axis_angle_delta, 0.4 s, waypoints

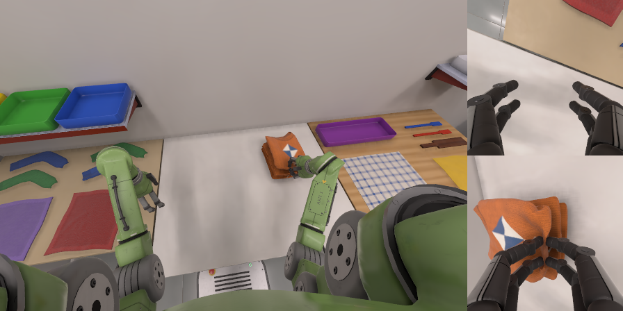R 479 -353 908, 50 3 -86, -86 -5 -50, 0, tips 19 -8 144, 18 8 144, -18 7 144, -18 -9 144. L 404 265 960, 0 -5 -100, 94 34 -1, 86, tips 18 51 146, 18 -51 146, -18 -51 147, -18 50 147. Base. Head -8 55. Camera 103 -10 1608, 57 -8 -82, -14 -99 0

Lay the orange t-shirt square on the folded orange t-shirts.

right position: -0.2 0.0 -0.5; rotation: -0.21 -0.98 0.06 0.5; gripper: 0.0; thumb: -0.1 2.2 -1.3; index: 0.0 -3.1 -1.9; middle: 0.0 -3.0 -2.0; ring: 0.0 3.2 -2.1
left position: 0.0 0.1 0.0; gripper: 8.8; thumb: 0.0 -0.1 0.1; index: 0.0 -0.1 0.1; middle: 0.0 0.0 0.0; ring: 0.0 0.0 0.0
base: 0.0 0.0 0.0
